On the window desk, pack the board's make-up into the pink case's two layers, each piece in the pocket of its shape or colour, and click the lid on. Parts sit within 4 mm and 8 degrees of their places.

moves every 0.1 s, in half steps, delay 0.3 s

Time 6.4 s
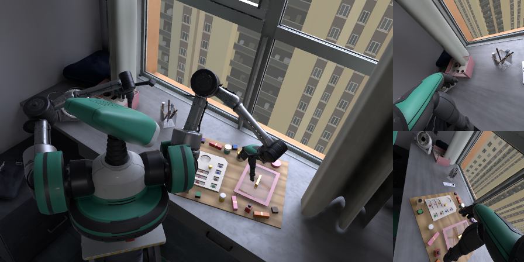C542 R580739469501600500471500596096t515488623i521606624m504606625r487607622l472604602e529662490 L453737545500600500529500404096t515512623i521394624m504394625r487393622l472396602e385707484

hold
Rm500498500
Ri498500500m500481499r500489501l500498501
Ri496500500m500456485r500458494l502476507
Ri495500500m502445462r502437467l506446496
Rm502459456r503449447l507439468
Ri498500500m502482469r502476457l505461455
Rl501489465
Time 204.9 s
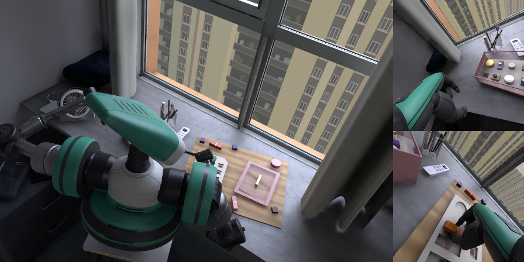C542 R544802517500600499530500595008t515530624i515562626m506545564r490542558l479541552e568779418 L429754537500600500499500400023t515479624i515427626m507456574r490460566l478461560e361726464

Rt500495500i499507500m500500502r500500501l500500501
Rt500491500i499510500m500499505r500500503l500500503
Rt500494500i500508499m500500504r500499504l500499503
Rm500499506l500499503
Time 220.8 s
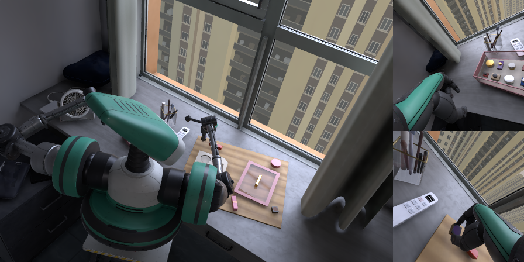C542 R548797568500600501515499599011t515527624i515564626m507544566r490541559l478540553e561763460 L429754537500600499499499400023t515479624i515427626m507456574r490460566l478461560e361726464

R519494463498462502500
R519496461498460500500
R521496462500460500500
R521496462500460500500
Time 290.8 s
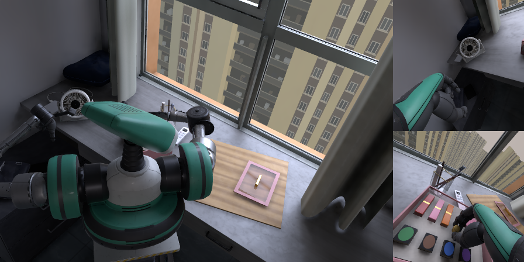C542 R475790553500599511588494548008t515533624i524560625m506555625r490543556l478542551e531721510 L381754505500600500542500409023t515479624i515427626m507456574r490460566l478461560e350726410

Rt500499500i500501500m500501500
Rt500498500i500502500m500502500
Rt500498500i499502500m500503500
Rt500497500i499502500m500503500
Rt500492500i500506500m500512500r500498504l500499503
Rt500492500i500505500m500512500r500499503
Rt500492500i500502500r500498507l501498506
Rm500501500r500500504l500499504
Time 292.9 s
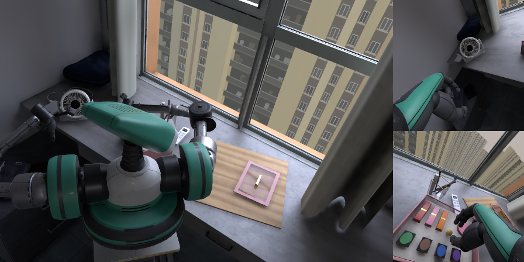C542 R475774553500600509588496548025t515526625i523566626m506567625r490540566l479539560e533711510 L381754505500600500542500409023t515479624i515427626m507456574r490460566l478461560e350726410

R500450502490500499500e491452491
R502472500492500499500
hold
R500496500
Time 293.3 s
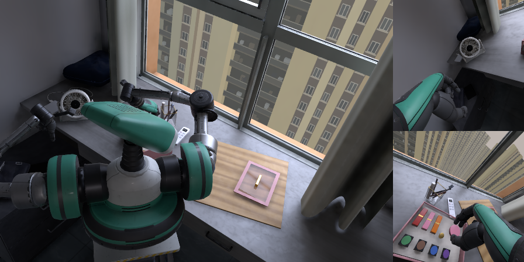C542 R475760553500600502588499548024t515527625i523566626m506567625r490540566l479539560e531698508 L380754505500600500542500409023t515479624i515427626m507456574r490460566l478461560e350726410

hold
hold
hold
B502504493
B507510480
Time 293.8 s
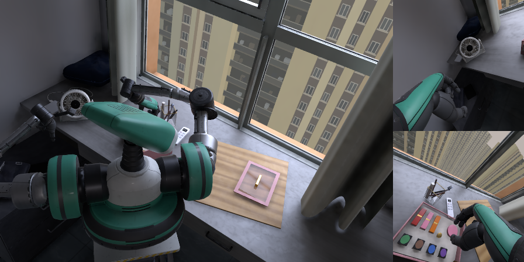C542 R475759553500600500588500548024t515527625i523566626m506567625r490540566l479539560e531697508 L381754505500600500542500409023t515479624i515427626m507456574r490460566l478461560e350726410

B512518464
B517524451
B521530439
B524533429
B526536423
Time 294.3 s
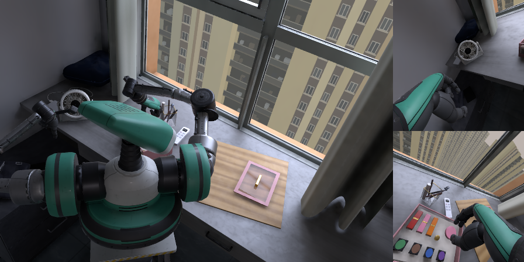C542 R480759554500600501591500542024t515527625i523566626m506567625r490540566l479539560e532697506 L382754513500600500536500407023t515479624i515427626m507456574r490460566l478461560e343726423

B527537421
B527537422
B525534426
B523531434
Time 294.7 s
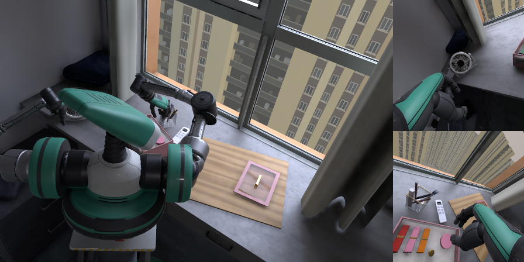C542 R492759558500600500597500524024t515527625i523566626m506567625r490540566l479539560e534697500 L388754536500600500517500401023t515479624i515427626m507456574r490460566l478461560e332726458

B519526445
B514520459
B508513474
B504506488
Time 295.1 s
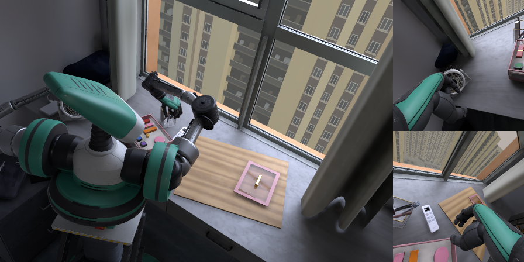C542 R504759560500600500600500504024t515527625i523566626m506567625r490540566l479539560e534697494 L398755559500600499497499400023t515479624i515427626m507456574r490460566l478461560e329726490

hold
hold
hold
hold
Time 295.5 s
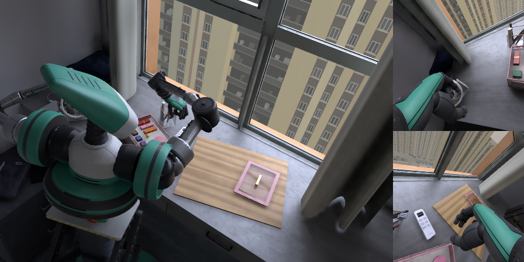C542 R509759559500600500600500497024t515527625i523566626m506567625r490540566l479539560e535697492 L403755566500600499490499400023t515479624i515427626m507456574r490460566l478461560e329726499

R500498500
R513488493500502500500e507484490 Le500498500
R529480484500504500500e516470479
R554480472500506500500e535470465
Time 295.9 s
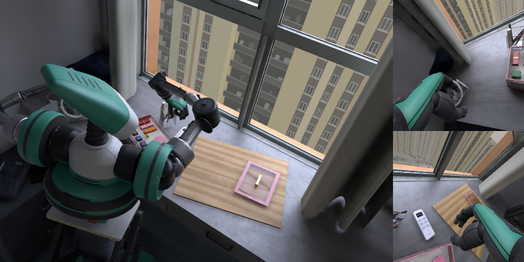C542 R509759559500600500600500497024t515527625i523566626m506567625r490540566l479539560e535697492 L403754565500600499490500400023t515479624i515427626m507456574r490460566l478461560e329726499

R573490462500508500500
R590496455500510500500
R598504449500512500500
R600510448498512500500e561504437
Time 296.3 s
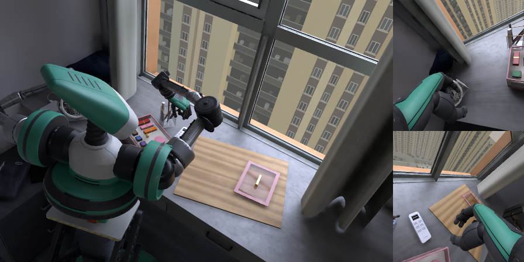C542 R516756556500600500600500494024t515527625i523566626m506567625r490540566l479539560e541692486 L403754565500600499490499400023t515479624i515427626m507456574r490460566l478461560e329726499

R600514448498512500500e555506436
R598514449500512500500e551512436
R598518449500512500500e547514433
R598522449500512500500
